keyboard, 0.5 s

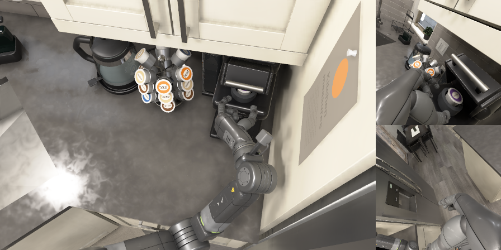R -103 588 -371, 26 54 80, 72 44 -54, 96, tips 15 -12 123, 21 106 124, 4 106 125, -13 107 122, -28 104 102. L 97 869 399, 38 41 83, 91 1 -42, 34, tips 15 -13 124, 15 -81 125, 6 -44 74, -10 -40 66, -22 -39 59. Camera 1161, -4 93 37, 100 5 0

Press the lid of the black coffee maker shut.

R> s1 L> a12 r25 s40
